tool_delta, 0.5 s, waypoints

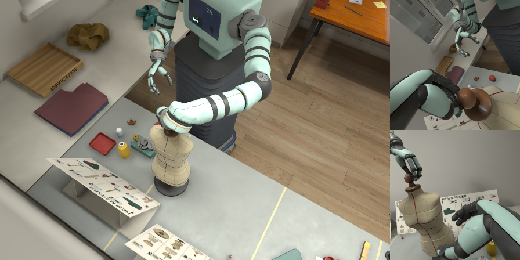R -92 861 737, 54 56 -63, -76 0 -66, 50, tips 13 8 105, 17 71 105, 3 70 105. L -67 781 505, -1 100 1, 60 1 -80, 3, tips 11 -34 102, 20 -51 105, 5 -49 104. Base. Camera 1263, 3 85 53, 100 -3 0

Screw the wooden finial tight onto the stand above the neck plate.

R500501500500500500501t500500500i500500500m500500500 L500500500500500499505t501505502i500500500m501499501 B500500500
